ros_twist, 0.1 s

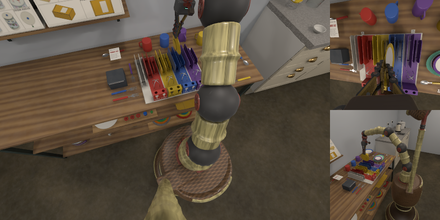R 668 -221 277, 3 19 -98, -12 -97 -20, 3. Base. Camera 31 163 837, 36 -18 -92, -44 -90 0

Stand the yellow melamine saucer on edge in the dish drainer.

twist: {linear: {x: 0.064, y: 0.081, z: -0.147}, angular: {x: 0.29, y: 0.07, z: -0.02}}
gripper: {position: 0.000}
cmd_vel: {linear: {x: 0.000, y: 0.000}, angular: {z: 0.00}}
